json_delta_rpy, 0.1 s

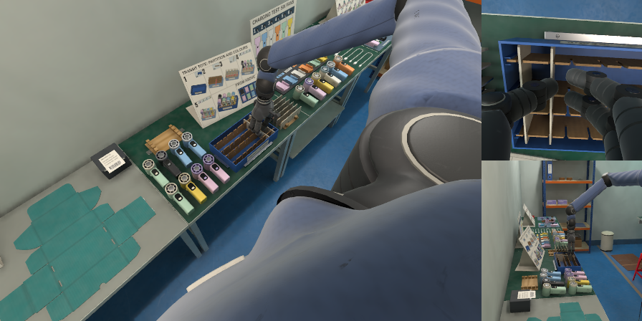R 609 -598 891, 1 -1 -100, -9 100 -1, 8, tips 0 -16 176, 15 14 178, -15 14 178. Base. Camera 109 -55 1721, 43 -35 -83, -64 -77 0

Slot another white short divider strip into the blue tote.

{"arm": {"position": {"x": 0.0, "y": 0.0, "z": -3.2}}}
